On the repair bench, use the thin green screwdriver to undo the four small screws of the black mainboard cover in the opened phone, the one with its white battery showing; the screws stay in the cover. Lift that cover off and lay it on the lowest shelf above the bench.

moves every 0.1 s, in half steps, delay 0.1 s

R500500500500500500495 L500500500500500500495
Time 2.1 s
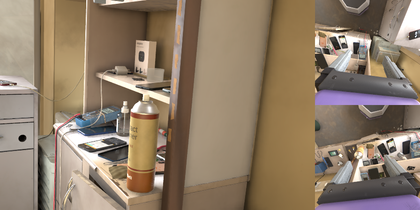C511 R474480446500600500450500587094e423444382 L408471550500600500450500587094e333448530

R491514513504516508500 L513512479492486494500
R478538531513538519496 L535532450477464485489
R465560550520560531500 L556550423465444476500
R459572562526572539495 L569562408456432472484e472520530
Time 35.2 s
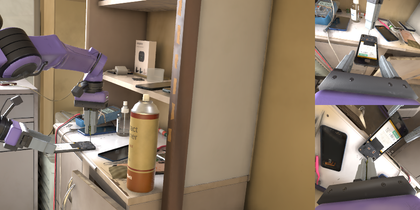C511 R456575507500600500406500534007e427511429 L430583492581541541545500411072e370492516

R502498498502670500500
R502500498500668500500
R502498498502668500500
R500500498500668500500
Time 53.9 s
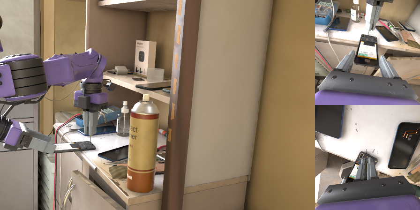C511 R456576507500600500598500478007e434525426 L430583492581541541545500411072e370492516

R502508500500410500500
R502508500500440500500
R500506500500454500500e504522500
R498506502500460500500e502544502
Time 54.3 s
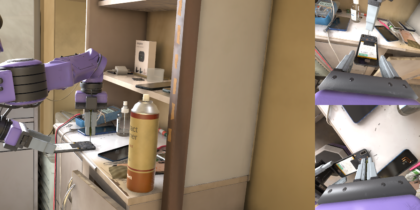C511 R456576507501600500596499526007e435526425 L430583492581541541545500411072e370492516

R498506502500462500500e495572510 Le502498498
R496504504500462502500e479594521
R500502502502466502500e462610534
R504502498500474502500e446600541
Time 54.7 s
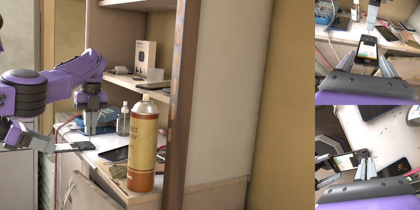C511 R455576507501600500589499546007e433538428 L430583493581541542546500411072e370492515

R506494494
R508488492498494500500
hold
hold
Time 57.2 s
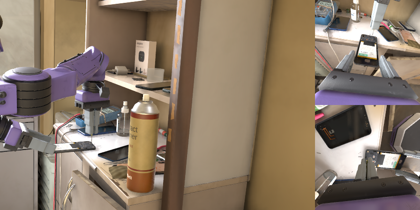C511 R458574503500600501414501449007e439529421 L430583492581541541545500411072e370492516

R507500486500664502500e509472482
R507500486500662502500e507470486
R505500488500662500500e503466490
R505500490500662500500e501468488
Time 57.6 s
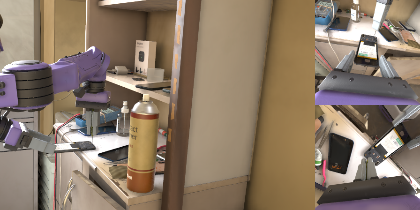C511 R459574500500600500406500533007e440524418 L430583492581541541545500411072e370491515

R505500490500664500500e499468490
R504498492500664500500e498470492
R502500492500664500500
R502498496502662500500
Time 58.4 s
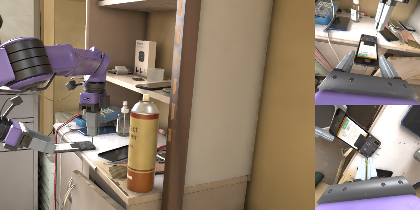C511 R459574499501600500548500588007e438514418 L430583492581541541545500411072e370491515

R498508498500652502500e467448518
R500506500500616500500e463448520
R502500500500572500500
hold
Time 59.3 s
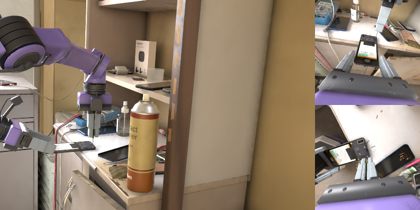C511 R460575499500600500594500533007e433506420 L430583492581541541545500411072e370491515

R500504500e492494502
R500510500e492496504
R500516500e490496507
hold
R500516500
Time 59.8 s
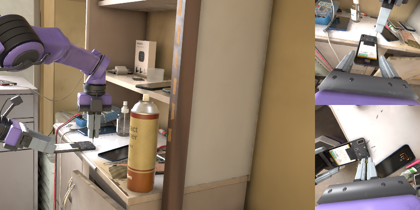C511 R460576499500600500594500533007e432505421 L430583492581541541545500411072e370491515

hold
R500516500500500500500
hold
hold
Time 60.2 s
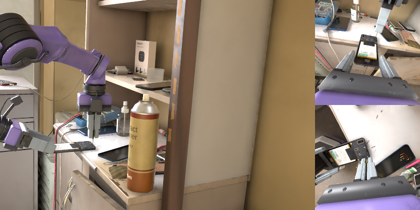C511 R460576499500600500594500533007e432505421 L430583492581541541545500411072e370491515

hold
R502504500
R502496500
Re490490507
hold
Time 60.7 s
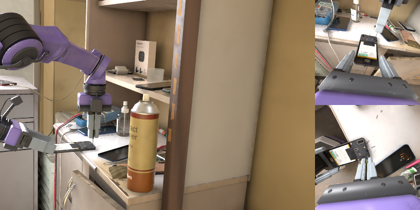C511 R460576499500600500594500533007e431505421 L430583492581541541545500411072e370491515

hold
R500496500
hold
hold
R500502500
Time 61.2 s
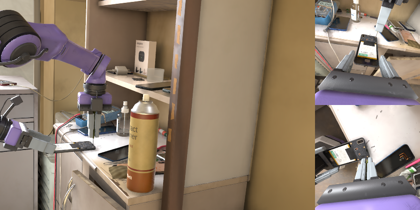C511 R460575499500600500594500533007e430504422 L430583492581541541545500411072e370491515

R500504500
R500510500
R498514500
R498514500
hold
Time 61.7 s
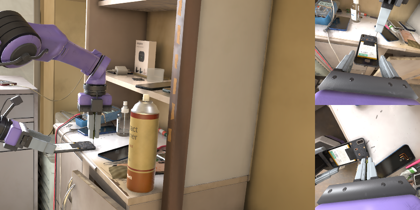C511 R460576499500600500594500533007e430504422 L430583492581541541545500411072e370491515

hold
hold
R500514500498450500500
R500514500498400500500
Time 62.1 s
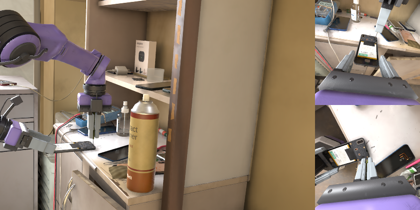C511 R460576499501600500593499537007e430504422 L430583492581541541545500411072e370491515

R500514502498358500500e523528489
R500514502498340500500e527534489
R500514502498334502500e527538487
R500514502498332502500e525538487
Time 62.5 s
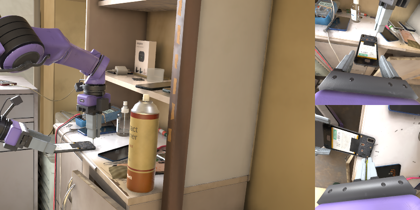C511 R460576499501600500540499591007e434508420 L430583492581541541545500411072e370491515

R500514500498330502500e525538487
R500514500500330502500e523536489
R498514500500330502500e521536489
R498514500498330500500e520538491
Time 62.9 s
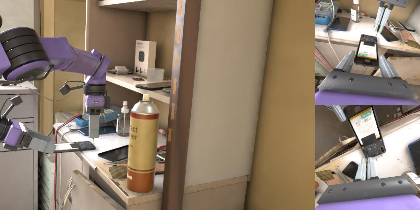C511 R460576499501600501454500589007e437512418 L430583492581541541545500411072e370491515

R498514500498330500500e518540493
R498514500498330500500e516540495
R498514500498330502500e514542495
R498514500498330502500e512540495
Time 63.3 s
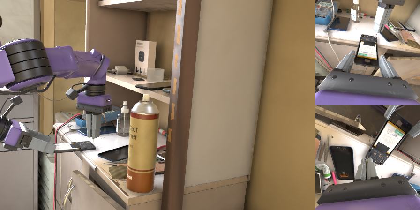C511 R460576499501600501402501520007e439517417 L430583492581541541545500411072e370491515

R498514498498330500500e512540497
R500514498498328500500e510542497
R500514498498328500500e508540498
R500514498498330500500e508542500
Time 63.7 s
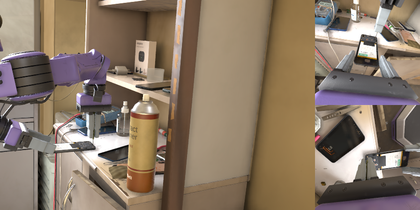C511 R459576499500600501424501435007e441523417 L430583492581541541545500411072e370491515

R500514498498330500500e506542500
R500512498498330500500e504538500
R502510498498330500500e502534502
R502508498498330502500e500534504
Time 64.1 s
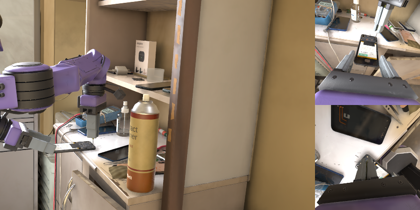C511 R459576499500600500503500400007e441528417 L430583492581541541545500411072e370491515

R502506498500330502500e502534502
R502504500500338500500
R502498500500380500500
R502492500500436500500
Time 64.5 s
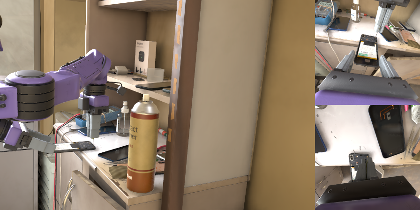C511 R459576499500600500576500435007e441532418 L430583492581541541545500411072e370491515

R500490500500518500500e500494500
R500492500500586500500e500482496
R498496500500634500500e500478498
R500498500500656500500
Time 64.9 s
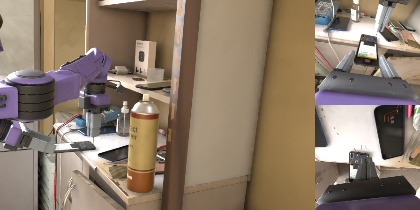C511 R459575499500600500558500418007e441530418 L430583492581541541545500411072e370491515

R500498500500664500500e498468496
R500498502500668500500
R500500502500668500500e496472498
R500500502502670500500
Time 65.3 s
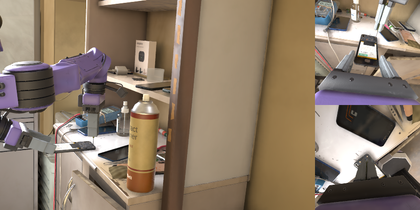C511 R459575499500600500474500403007e441525417 L430583492581541541545500411072e370491515

R500500500502670500500
R500500500502670500500e496470500
R502498500500668502500
R500498500500668502500
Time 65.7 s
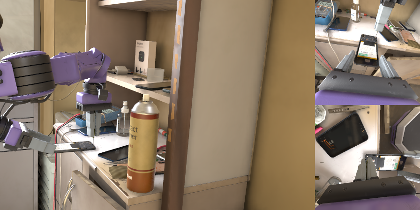C511 R459575499500600501408501460007e440520417 L430583492581541541545500411072e370491515

R502500500500668502500e488470505
R500500500500668500500
R502500500500668500500
R502498500500670500500e484468507
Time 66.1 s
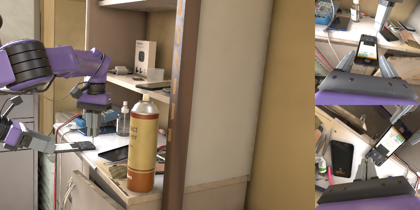C511 R460575499500600500412500547007e438515418 L430583492581541541545500411072e370491515

R502498498500670500500
R500498498500670500500
R502500498502668500500e482468507
R500500498502668500500
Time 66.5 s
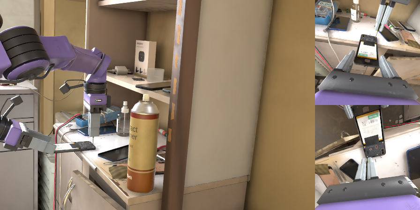C511 R460575499500600500482500598007e435509419 L430583492581541541545500411072e370491515

R500502498502668500500e480474509
R500502498500660500500
R500502500500620500500
hold
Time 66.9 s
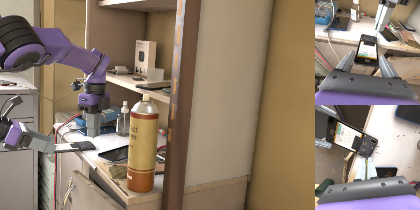C511 R460575499500600500561500579007e432506421 L430583492581541541545500411072e370491515

hold
hold
hold
hold
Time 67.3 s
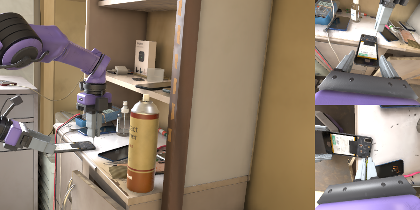C511 R460575499500600500571500570007e431505421 L430583492581541541545500411072e370491515

R500502498
R500504498
R500508498
R500510498
R500510500
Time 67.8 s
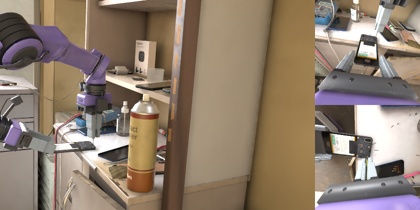C511 R460576499500600500571500570007e431505421 L430583492581541541545500411072e370491515

hold
hold
hold
R500508500500454500500
R500508500500406500500e520520491
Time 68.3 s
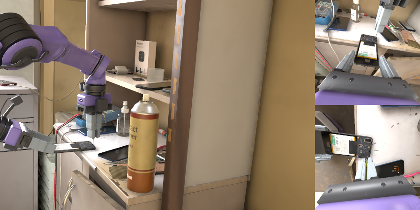C511 R460576499500600500571500571007e431505421 L430583492581541541545500411072e370491515

R500508500500366500500e525526487
R500508500498348500500e527534487
R500508500498342500500e525536489
R500508500498338500500e524536491
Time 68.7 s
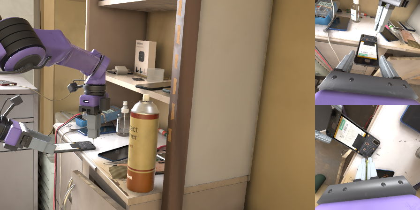C511 R460576499501600500513499599007e435509419 L430583492581541541545500411072e370491515

R500508500498338500500e522536491
R500508500498338500500e518534493
R500508500498338500500e516534493
R500508500498338500500e516536493
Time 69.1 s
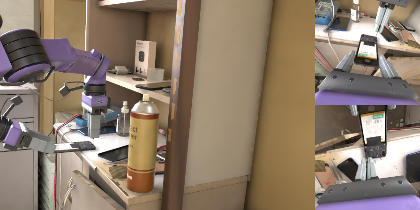C511 R460576499501600501434500575007e438514418 L430583492581541541545500411072e370491515

R500508500498338500500e514538495
R500508498498338500500e514538495
R500508498498338500500e512536497
R500508498498338500500e510534495
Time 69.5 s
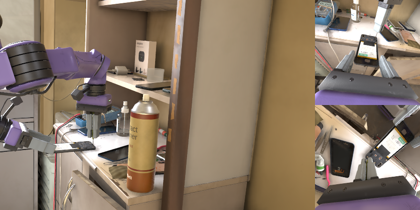C511 R460576499501600501400501499007e440519417 L430583492581541541545500411072e370491515

R500508498498338500500e508534498
R500508498498338500500e508538496
R500508498498338500500e506536500
R500508498498338500500e506538498
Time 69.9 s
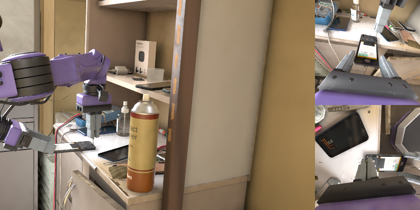C511 R459576499500600500435501424007e441524417 L430583492581541541545500411072e370491515

R502508498498338500500e504538498
R502508498500338500500e506536498
R502508498500338502500e502532500
R502508498500340500500e502534502 Le500500500
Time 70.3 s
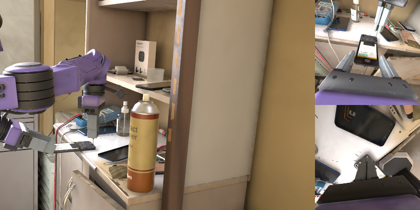C511 R459576499500600500514500401007e442528417 L430583492581541541545500411072e370491515

R502506498498340500500e500536504
R502504498498346500500
R502498500500386500500
R502492500500440500500
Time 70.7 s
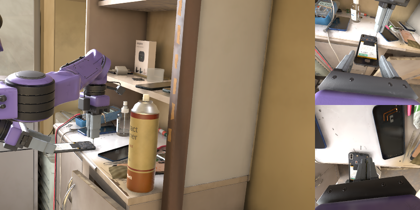C511 R460576499500600500583500444007e441533418 L430583492581541541545500411072e371491515

R500490500500518500500
R500492500500586500500e500482500
R498494500500634500500e500474498
R500498500500656500500
